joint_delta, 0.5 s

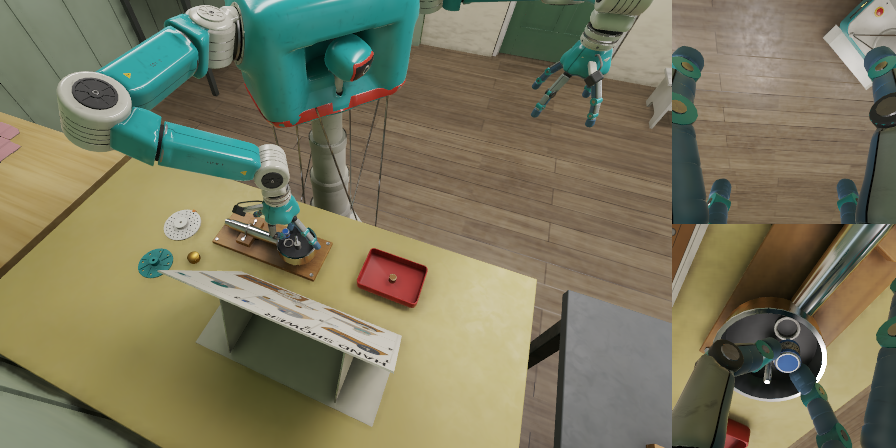R joints 81 69 -103 126 77 -60 -45, 345 -273 92, 1 0 -100, -52 85 0, 14, tips 0 -12 124, 91 0 113, 0 15 123, -93 0 111. L joints 75 70 -51 95 -83 106 -47, 466 348 326, -1 0 -100, 0 -100 0, 126, tips 0 73 123, 73 0 123, 0 -73 123, -73 0 123. Torso joints 541. Base. Camera 846 -366 792, -54 24 -81, 44 90 -2

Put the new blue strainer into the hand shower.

R468477491475464518508486t500503499i502500497m500495498r499500499 B500500500
